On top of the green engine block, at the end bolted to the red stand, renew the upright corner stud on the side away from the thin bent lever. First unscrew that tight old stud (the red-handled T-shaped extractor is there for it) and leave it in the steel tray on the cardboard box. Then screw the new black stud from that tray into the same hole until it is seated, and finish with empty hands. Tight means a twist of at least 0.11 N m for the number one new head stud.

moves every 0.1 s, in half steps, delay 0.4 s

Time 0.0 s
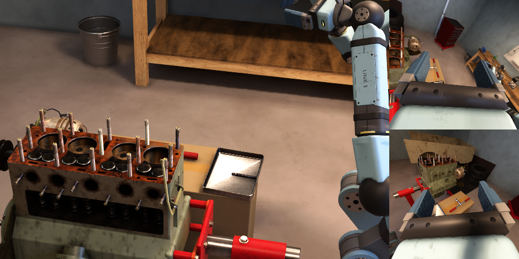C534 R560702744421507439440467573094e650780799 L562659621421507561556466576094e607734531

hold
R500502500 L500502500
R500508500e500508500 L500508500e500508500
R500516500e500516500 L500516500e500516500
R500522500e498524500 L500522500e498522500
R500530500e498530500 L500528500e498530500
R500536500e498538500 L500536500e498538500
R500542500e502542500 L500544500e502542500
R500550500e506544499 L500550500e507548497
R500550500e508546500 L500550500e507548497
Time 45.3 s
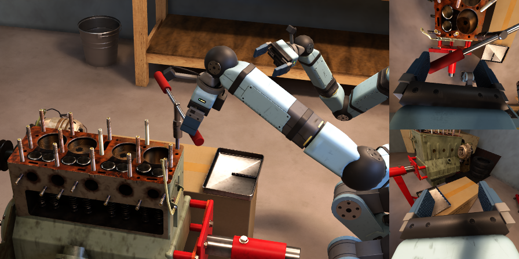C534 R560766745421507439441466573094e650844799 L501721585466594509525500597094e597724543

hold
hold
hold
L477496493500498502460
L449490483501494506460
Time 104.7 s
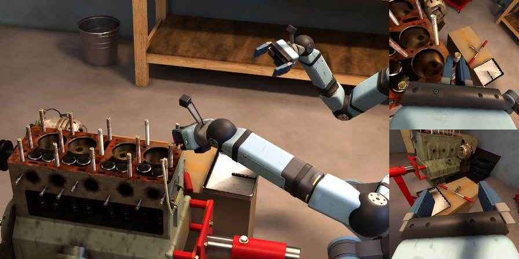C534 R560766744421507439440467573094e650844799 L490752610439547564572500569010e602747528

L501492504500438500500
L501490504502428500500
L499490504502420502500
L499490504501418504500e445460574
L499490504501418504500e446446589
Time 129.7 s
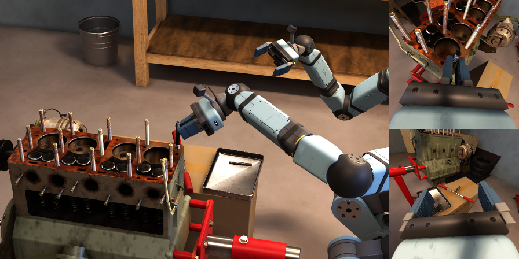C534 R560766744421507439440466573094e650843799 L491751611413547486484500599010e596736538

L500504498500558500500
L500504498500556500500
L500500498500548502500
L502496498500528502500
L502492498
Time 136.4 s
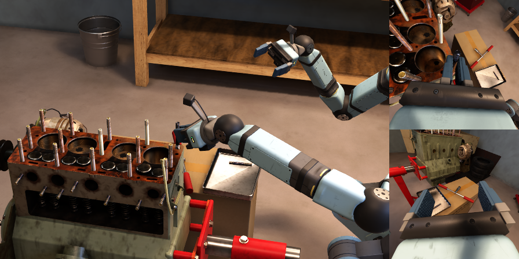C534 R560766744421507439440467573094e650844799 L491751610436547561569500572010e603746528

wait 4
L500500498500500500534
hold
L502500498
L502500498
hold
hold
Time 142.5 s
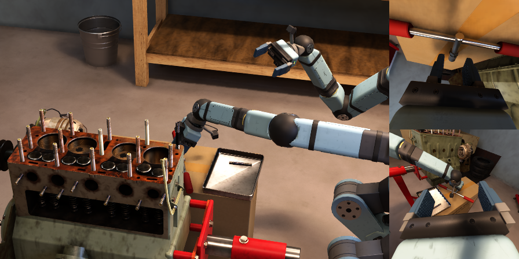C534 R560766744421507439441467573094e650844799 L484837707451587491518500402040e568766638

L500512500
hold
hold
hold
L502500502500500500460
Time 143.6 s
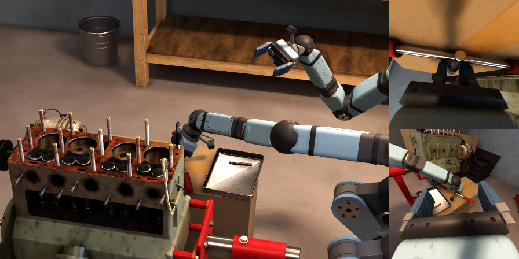C534 R560766744421507439441466573094e650844799 L483845707450586491518500402017e570773642

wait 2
L498480500
L498452498500498498500
L505414489504494501500
L517390479507490504500
L523396458517478508500
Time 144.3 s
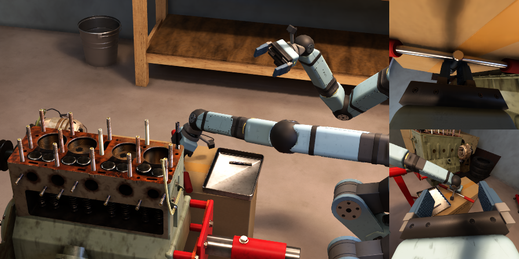C534 R560766744421507439440467573094e650844799 L483845707451586491518500402017e569772641

L530412445525468509500
L534422440528464510500e497420401
L536422440530462511500e504426407
L534422440532462511500e510434408
L534424440532464511500
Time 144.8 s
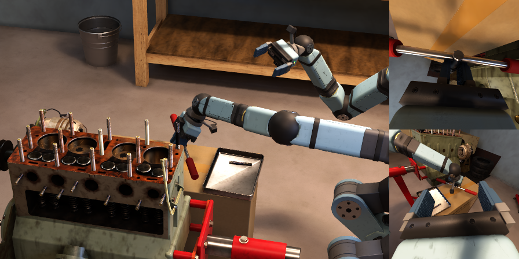C534 R560766745421507439440467573094e650844799 L486822700448585492531510405017e566751623

L534424440533464509500
L536422440535464510500
L534422440535464510500
L534422440535466510500
L534424440535466508500
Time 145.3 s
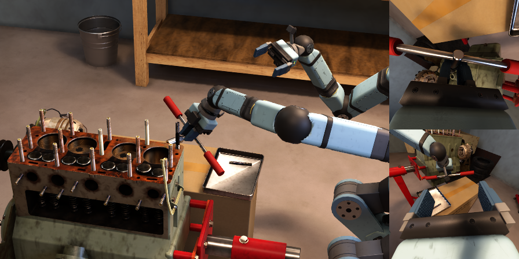C534 R560766744421507439440467573094e650844799 L496803684441581497558540429017e568734598

L536424440537466508500e534474419
L536424440537466508500e538478420
L534422440537466508500e540486421
L532424439538468506500e541490423
L528422438540468507500e543494425
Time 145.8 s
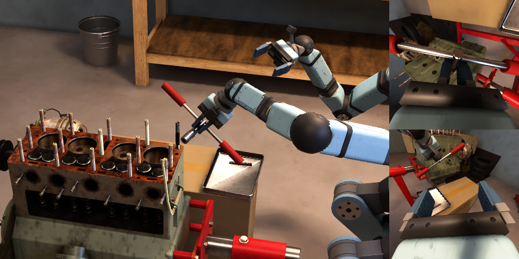C534 R560766744421507439440467573094e650844799 L505783668435576503571562469017e576726575

L518422436540470507500e544500430
L508422436540470505500e543504436
L500422433540470505500e540510439
L498422432540472505500e539510445
L499424430542472505500e543508446
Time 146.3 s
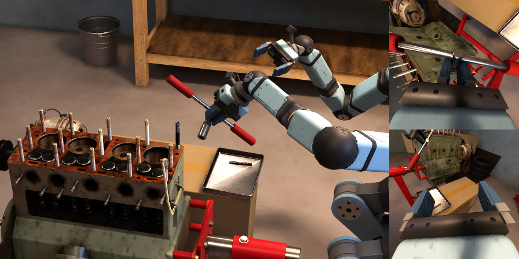C534 R560766744421507439440467573094e650844799 L513763651429570508570570516017e588724554

L498424432542472505500
L498422434542474503500
L498424432542474503500
L500424433542474503500
L500424434542476503500e533506468
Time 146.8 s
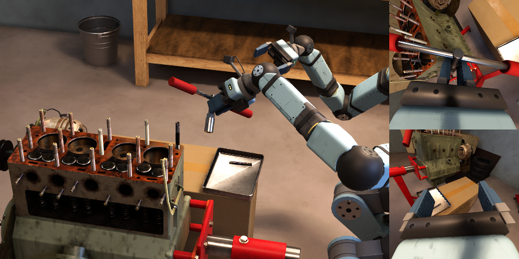C534 R560766744421507439440467573094e650844799 L513743632423563513557557560017e599727539

L496426436543476501500e530504474
L488438442541478501500e520506482
L458468468536480502500e496506501
L429498497530484502500e471506520
L421520516518492502500e463500531
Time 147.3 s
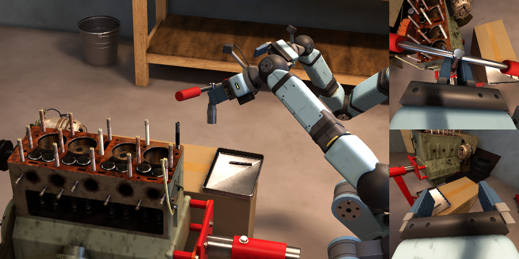C534 R560766744421507439440467573094e650844799 L512722613419556518537526589017e608730529

L431524518506498501500e467496532
L450516514
L467510511
L484504507
L495500503
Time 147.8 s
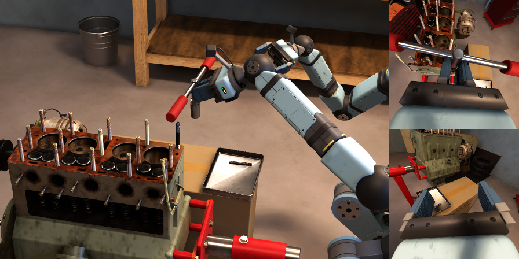C534 R560767744421507439440467573094e650844799 L497720609416551521524499597017e602731534

hold
hold
hold
hold
hold
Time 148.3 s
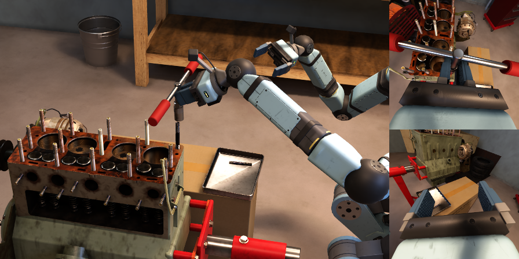C534 R560766744421507439440467573094e650844799 L490722611416550521524500597017e599731537

hold
hold
L504494501
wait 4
L500500500
L496504499
L494506499
L496504501
L500502502
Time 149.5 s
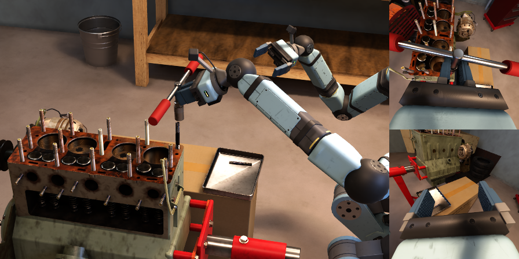C534 R560766744421507439440467573094e650844799 L490722611416550521524500597017e599731537

L502502500
L502504498
L502506500
L502506500
L502508500
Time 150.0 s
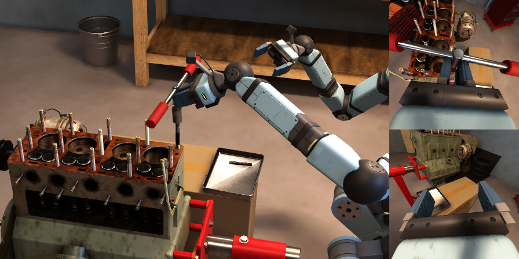C534 R560766744421507439440467573094e650844799 L489724611416550521524500597017e598732537

L502496500500500500500
hold
hold
hold
hold
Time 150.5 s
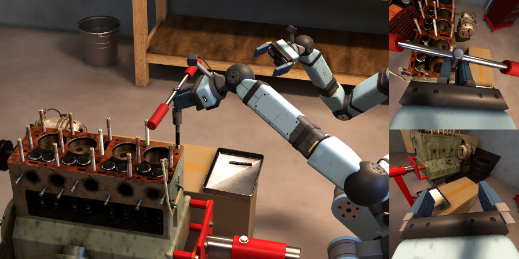C534 R560766744421507439440467573094e650844799 L489725611416549521524500597017e599732537

hold
L500498500
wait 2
L500498498
hold
L502498498
hold
L504498499
L504498501
L503498503
hold
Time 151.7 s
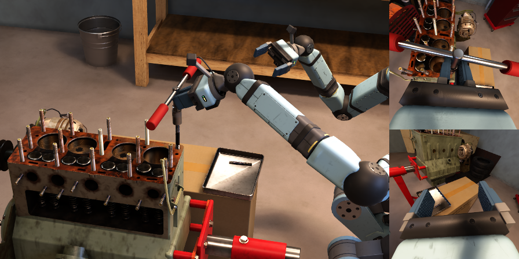C534 R560766744421507439440467573094e650844799 L489725611416550521524500597017e599732537

L503494505
L501494504
L500496502
L498496502
hold
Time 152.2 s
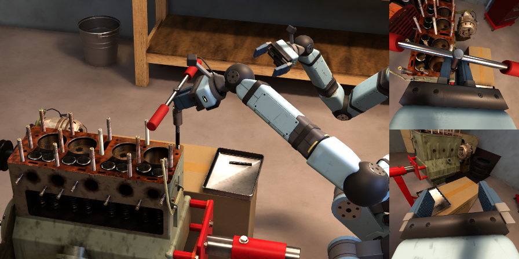C534 R560766744421507439440467573094e650844799 L490726611416550520524500597017e599732537

L498496500
hold
hold
L500496500
L502498498
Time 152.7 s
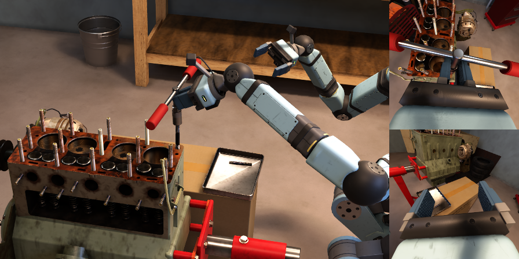C534 R560766744421507439440467573094e650844799 L489726611416551520524500597017e598732537

L504502499
L504506501
L502508500
L500508500
L502508500
L502508500
L502508500
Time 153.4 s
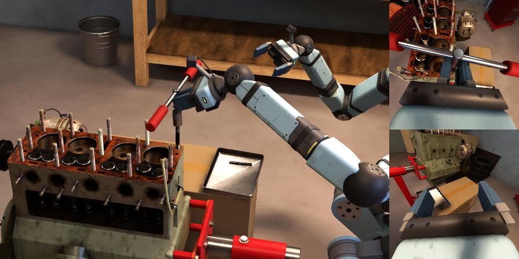C534 R560766744421507439440467573094e650844799 L489727611416550521524500597017e599733536

L502508500
L502506500
L502506500
L500506502
L500504502
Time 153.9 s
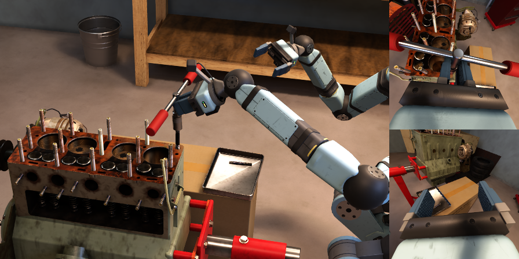C534 R560766744421507439440467573094e650844799 L489730611416550520524500597017e599735536

hold
hold
L500498500
hold
hold
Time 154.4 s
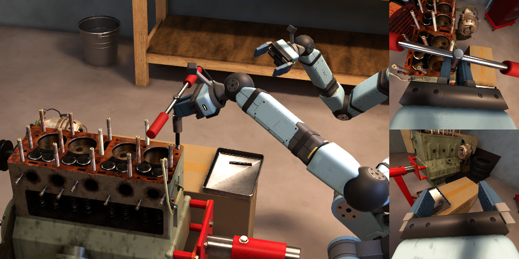C534 R560766744421507439441466573094e650844799 L490732611416550520524501597017e599735535

hold
hold
hold
L500500502500500500519
hold
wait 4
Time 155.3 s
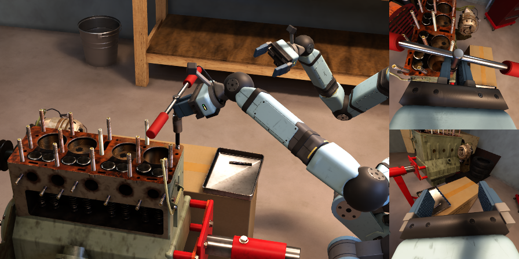C534 R560766744421507439440467573094e650844799 L489732611416550520524500597017e599735535

L509500496
L530496492
L548482494501498494500
L558462505499494485500
L550446523496490479500
L527430545497490477500
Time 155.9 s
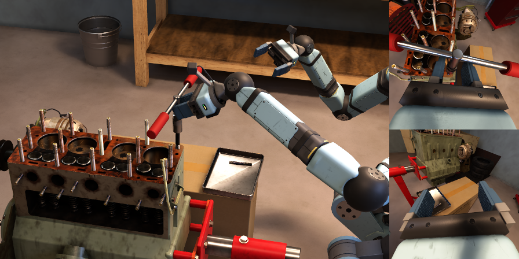C534 R560766744421507439440467573094e650844799 L491732611416550521524500597036e600736534

L508438549498492481500e474442556
L500468529
hold
L499502496
hold
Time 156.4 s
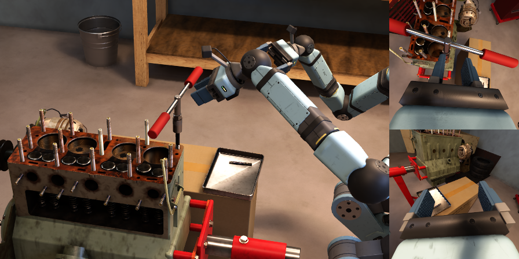C534 R560766744421507439440467573094e650844799 L502718617423562515517498598036e598725541

hold
hold
L498500498
hold
L498500500
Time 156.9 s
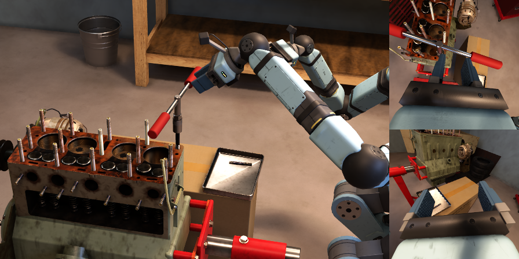C534 R560766745421507439441467573094e650844799 L502716619425564514516498599036e598724542

hold
hold
L483488531498494489464
L462476563498490481500
L443484584496488479500
L434498576496488479500
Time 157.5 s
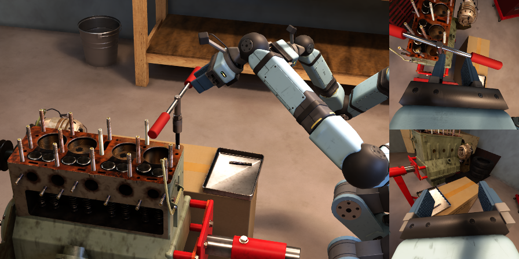C534 R560766744421507439440467573094e650844799 L502716618424564514516498599036e598724542

L432512569496488479500
L437524564496488481500
L459556540496492489500
L489580512499496496500e488524497
L523560497e506514464
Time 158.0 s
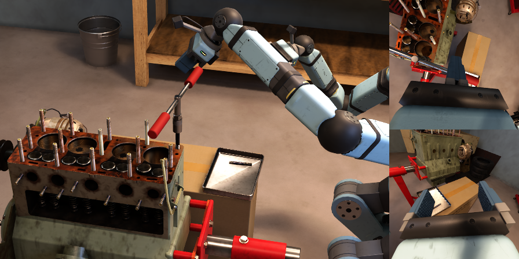C534 R560766744421507439441466573094e650844799 L487714637438578504505499600000e583715571

R500498498 L553522501500500498500
L576502500
R500500500 L585500486499500494500
L590504462500500492500
L593502447501500494500
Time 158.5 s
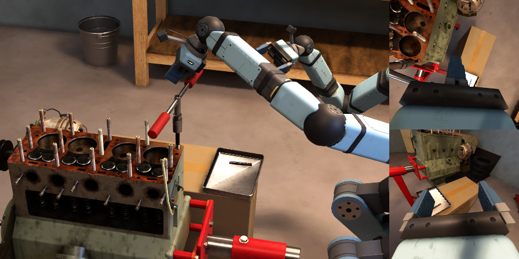C534 R560766745421507439441467573094e650844799 L487727643443582501501500600000e581718574

L588502425501500494500e553510407
L576502404
L555502389499500496500
L531502378
L501502375
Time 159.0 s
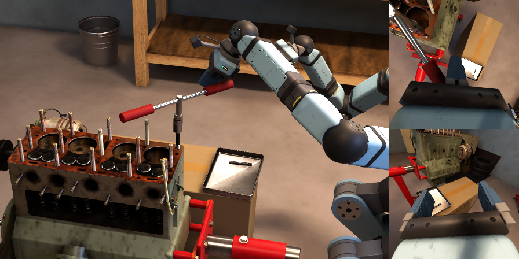C534 R560766745421507439440467573094e650844799 L512728631446584501501500600000e592719553

L475502378e540530449
L451502387500500500500e525520469
L430502399499500504500
L407502418499500506500
L393502438501498506500
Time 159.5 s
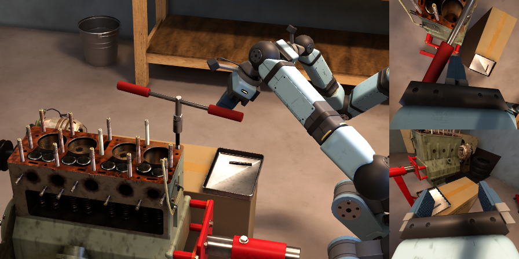C534 R560766744421507439440467573094e650844799 L517728599448585501502500600000e605728533

L389500464501498506500
L404494487498500508500
L463462512499500506500e478474536
L521428537
L536424579
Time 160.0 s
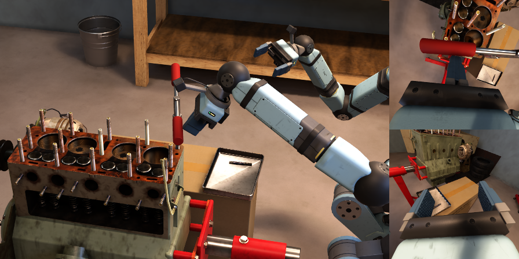C534 R560766744421507439441466573094e650844799 L492729579445583502502499600000e599730537

R502500500 L519450619
L496480642
L483494646e459466585
L476500648
L472506647
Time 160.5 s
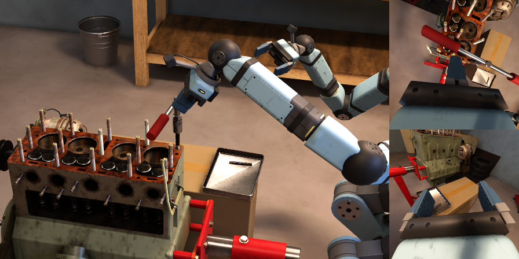C534 R560766745421507439441466573094e650844799 L491715595442582501502500600000e594721547

L471524633
L477540604
L492556558
L510560521
L549540500500500498500
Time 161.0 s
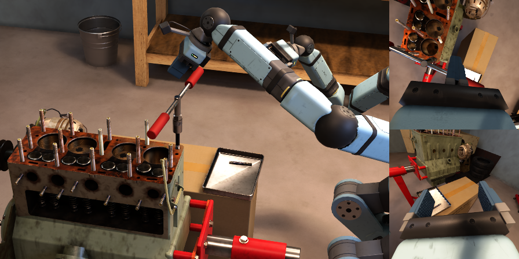C534 R560766745421507439441467573094e650844799 L485716635443582501502500600000e582715574

L588514491501500496500e531492435
L614500467499500494500
L620500438500500492500
L606504408502500492500
L584504385499500494500
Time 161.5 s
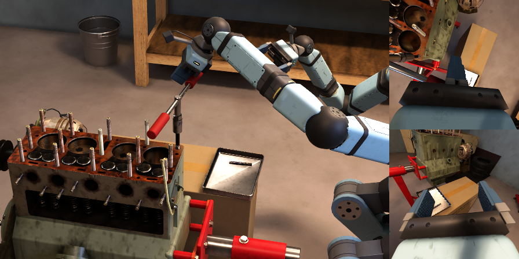C534 R560767745421507439440467573094e650844799 L494728642443582501501500600000e583718569

L554502366e567534400
L521502357e564538412
L482504359e549538435
L448502364500500500500e529532459
L415502381500500502500e503520488
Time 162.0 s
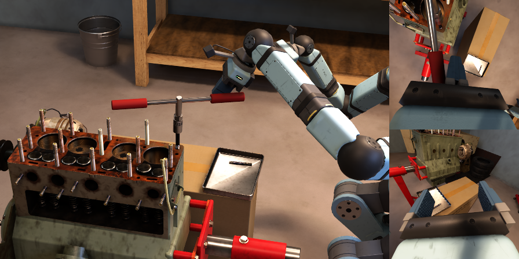C534 R560766745421507439440467573094e650844799 L518728616447585500501500600000e599723541

L390502404499498506500e478506516
L370502437500498508500e456496542
L370500466500498508500
L417502486499498506500
L471500500
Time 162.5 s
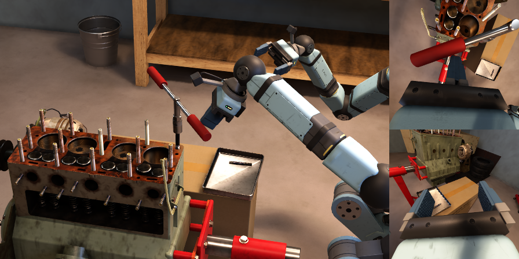C534 R560766744421507439441466573094e650844799 L502729584446584502502500600000e604730533

hold
L496500499
L500494502
L519462514
L537428537
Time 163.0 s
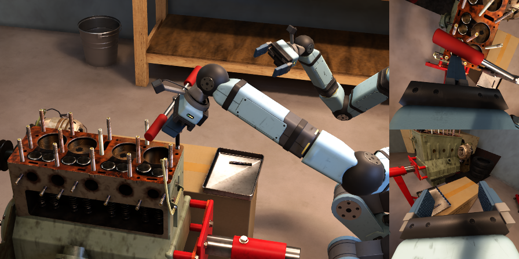C534 R560766744421507439441466573094e650844799 L485729579443582501502500600000e596729541

L535426581500500502500
L519450621
L496478640e466460572
L483494644e459464585
L474500648e454472598
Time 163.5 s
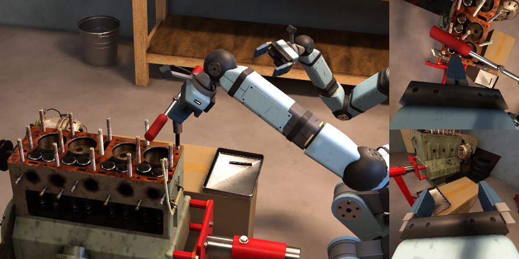C534 R560766744421507439441466573094e650844799 L491717588442582501502500600000e596723544

L468508647
L470524631
L477540606
L491554559
L510558521
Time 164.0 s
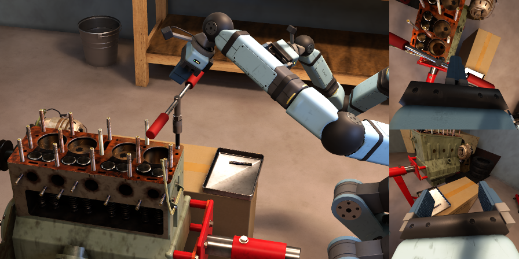C534 R560766744421507439441467573094e650844799 L486715627443582501501500600000e584715569

L549540498500500498500
L588514491501500494500
L615500470501500494500e545492414
L621502442500500492500e557498400
R500498498 L608504409e563514391
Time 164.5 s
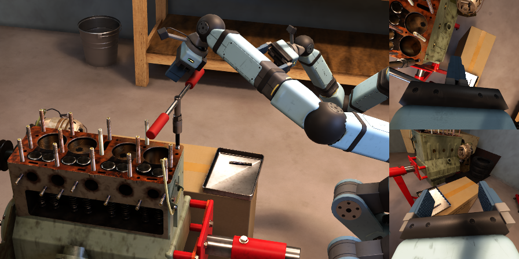C534 R560767744421507439440467573094e650844799 L487728642443582501501500600000e581718573

L588504386499500494500e567528388
L556504365e565536398
L521502357e560542411
L482502357e547540435
L448502362500500500500e532532458
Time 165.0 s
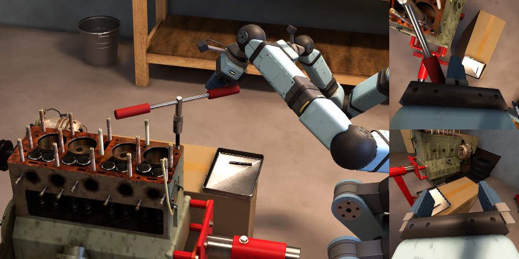C534 R560766745421507439440467573094e650844799 L516728624447585501501500600000e596720546

L414502377499500504500
L389500398499498506500
L369498433500496508500
R500500500 L373492464500496510500
L437460499
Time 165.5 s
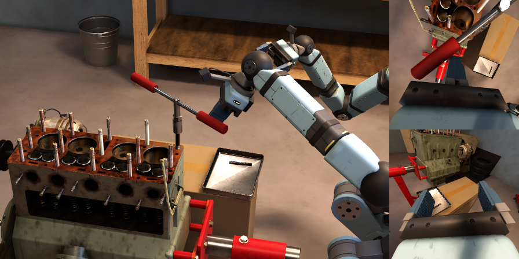C534 R560766745421507439440467573094e650844799 L509729589447585502503500600000e606730531

L507428534e496460526
L531420583
L519446621
L494480640
L481494643
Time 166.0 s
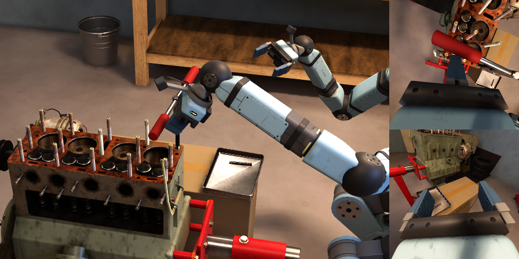C534 R560766744421507439440467573094e650844799 L489722582443582501501499600000e597725542

L474498648e456472599
L466506646
L468524630
L474542603
L489556559
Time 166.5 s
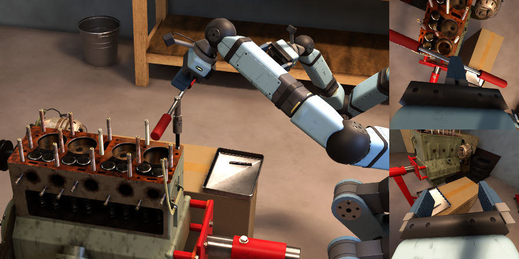C534 R560766744421507439441466573094e650844799 L488714619443582501501500600000e587716563

L509558523
L549538500500502498500
L590514491501502496500
L615500470499500494500e545490414
L623502443500500492500e556496402
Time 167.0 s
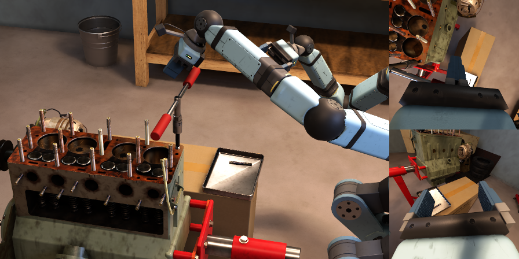C534 R560766745421507439440467573094e650844799 L483726642443582500501500600000e580718577

L611504412e563512391
L593504385499500494500e567526388
L558502365e568536396
L526502354501500496500e563544409
L485502351e550542431
